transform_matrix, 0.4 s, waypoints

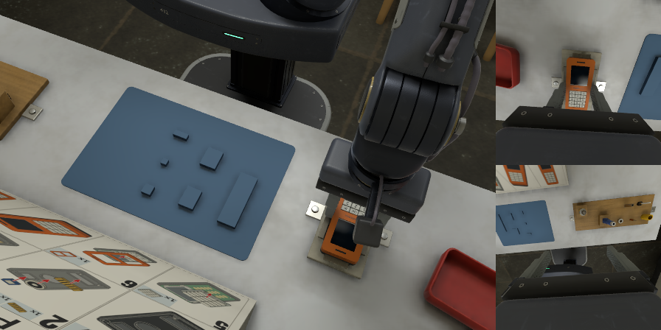R 427 -163 1075, 0 0 -100, 0 -100 0, 110. L 445 352 829, 0 1 -100, 1 -100 -1, 47. Camera 735 313 1386, -47 -18 -87, -40 91 3
right matrix: 1.000 0.000 -0.002 0.427 0.000 -1.000 0.000 -0.163 -0.002 0.000 -1.000 1.075; gripper: 0.110
left matrix: 1.000 0.012 0.001 0.445 0.012 -1.000 0.009 0.352 0.001 -0.009 -1.000 0.829; gripper: 0.047

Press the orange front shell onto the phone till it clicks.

right matrix: 1.000 0.000 -0.001 0.426 0.000 -1.000 0.000 -0.163 -0.001 0.000 -1.000 1.075
left matrix: 1.000 0.012 0.001 0.444 0.012 -1.000 0.009 0.352 0.001 -0.009 -1.000 0.820; gripper: 0.036
